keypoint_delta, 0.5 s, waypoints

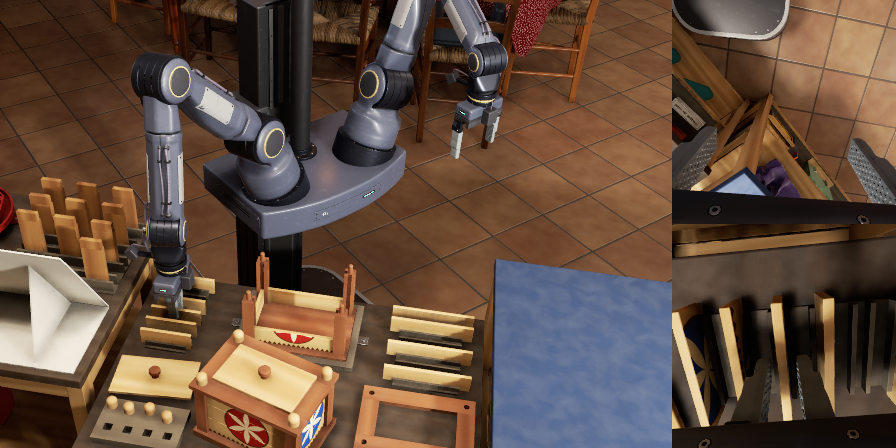R -299 1306 1339, 1 100 0, 16 0 99, 21. L 372 1068 1684, 0 100 0, 77 0 64, 110. Base. Camera 1350, 3 62 79, 100 -4 0

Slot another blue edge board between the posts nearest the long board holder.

R500512500503500521497500479 L500500500 B500500501
